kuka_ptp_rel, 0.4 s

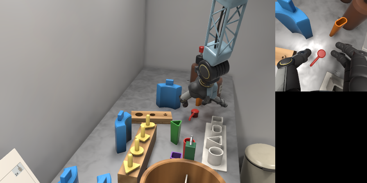R joints -15 58 -31 126 54 -11 111, 561 -262 73, 10 -57 -81, -97 -24 5, 64, tips 0 -45 176, 30 54 178, 0 43 178, -30 125 156. Torso joints 641. Base. Camera 707 830 623, 10 -90 -42, -99 -11 1

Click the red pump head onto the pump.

PTP_REL {A1 2.74, A2 2.16, A3 3.50, A4 -0.92, A5 -1.00, A6 -3.10, A7 1.41}
GRIP(64.1)
